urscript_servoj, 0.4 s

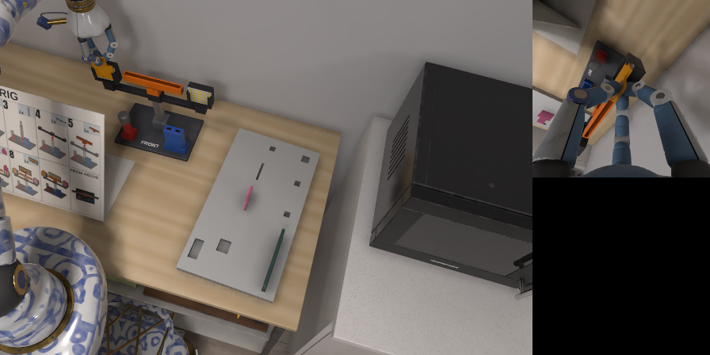R joints -27 53 -33 54 26 82 -1, 640 123 244, -4 -1 -100, 100 2 -4, 2, tips 0 -10 147, 6 6 146, -7 6 146. Torso joints 585. Base. Camera -3 -415 1018, 49 6 -87, 26 -96 8
servoj([-0.4651, 0.9266, -0.5827, 0.9387, 0.4505, 1.4271, -0.0224])
rq_move(251)
set_thumb([0.000, -0.010, 0.147])
set_index([0.006, 0.006, 0.146])
set_middle([-0.007, 0.006, 0.146])
set_torso([0.585])
set_base([0.000, 0.000, 0.0000])

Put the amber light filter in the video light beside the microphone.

servoj([-0.4672, 0.9333, -0.5782, 0.9538, 0.4523, 1.4052, -0.0251])
rq_move(255)
set_thumb([0.000, 0.000, 0.142])
set_index([-0.002, -0.002, 0.140])
set_middle([0.001, -0.001, 0.141])
set_base([0.000, 0.000, -0.0001])
